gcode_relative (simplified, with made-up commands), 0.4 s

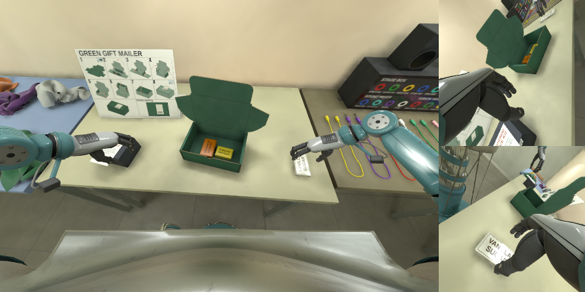R 400 -339 62, 0 0 -100, 13 99 0, 78, tips 15 0 124, 21 93 125, 4 93 125. L 365 315 151, 13 0 -99, -71 70 -9, 37, tips 15 -21 124, 21 -73 125, 4 -73 125. Base. Head 0 57. Camera 132 0 566, 54 0 -84, 0 -100 0

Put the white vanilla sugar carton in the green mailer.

T1 G91 G1 X0.1 Y-0.1 Z-14.5 A0.1 B0.0 C0.6 S77.6
T2 G91 G1 X0.0 Y0.0 Z0.0 A0.0 B0.0 C0.0 S37.4
